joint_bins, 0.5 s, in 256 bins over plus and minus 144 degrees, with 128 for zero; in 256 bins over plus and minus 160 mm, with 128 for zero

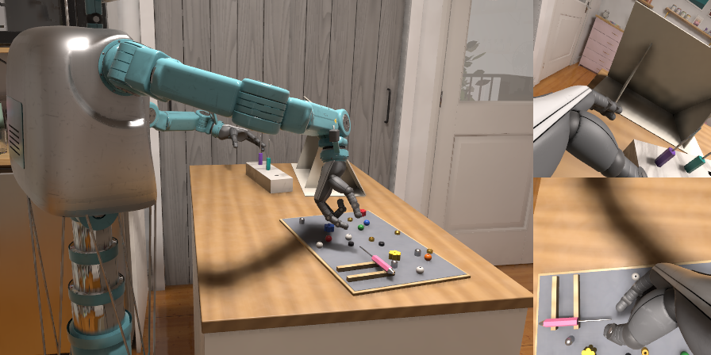R joints 69 67 -79 89 67 -93 -93, 407 -537 85, 15 -77 -62, -47 49 -73, 12, tips 15 28 124, 15 66 125, 7 44 74. L joints 52 15 2 35 78 -68 -6, 635 193 95, -8 -92 -37, -99 4 12, 96, tips 15 12 123, 21 -106 124, 4 -106 125. Torso joints 381. Base. Camera -360 -1256 463, 57 77 -27, 81 -59 2

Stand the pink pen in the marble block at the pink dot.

127 126 124 115 126 126 99 32 128 128 128 128 128 128 128 128 128 128 128 128 128 128 128 128 255 128 128 128 128 128 128 128 128 128 128 128 128 128
